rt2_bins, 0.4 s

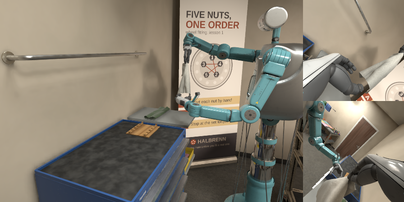R 549 2 1361, -3 24 -97, -11 96 24, 0, tips 11 48 122, 21 47 124, 3 57 127. L 522 145 1139, 5 -100 7, -100 -5 -2, 46, tips 15 -16 124, 21 -77 125, 4 -77 125. Base. Camera 181 1424 1439, 40 -88 -24, -91 -42 -1

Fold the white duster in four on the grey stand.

0 128 128 139 128 128 128 255 128 128 128 128 128 128 128 128 128 124 100 126 87 129 122 133 128 128 128 128 128 128 128 128 128 128 128 128
